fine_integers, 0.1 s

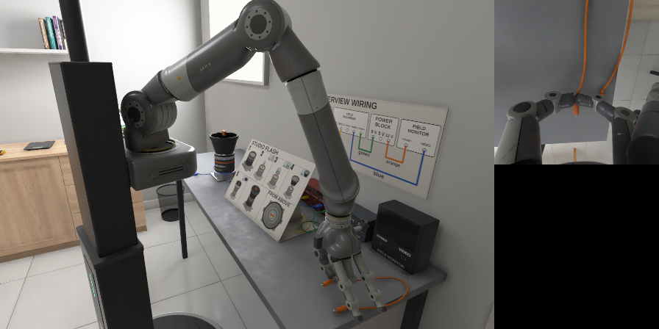R 333 -469 40, 3 -5 -100, -31 -95 4, 0, tips 0 -14 158, 30 127 155, 0 8 161, -30 118 162. Base. Camera -235 -783 579, 61 72 -33, 77 -64 1
33327,-46939,4022,30555,-4840,582,0,0,-1392,15802,3034,12661,15521,0,841,16067,-3034,11850,16246,0,0,0

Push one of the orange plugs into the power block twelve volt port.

33922,-46680,4982,30702,-2675,615,26,0,-1078,15654,3034,12657,15538,0,283,15767,-3034,12139,15990,7,-1,-1
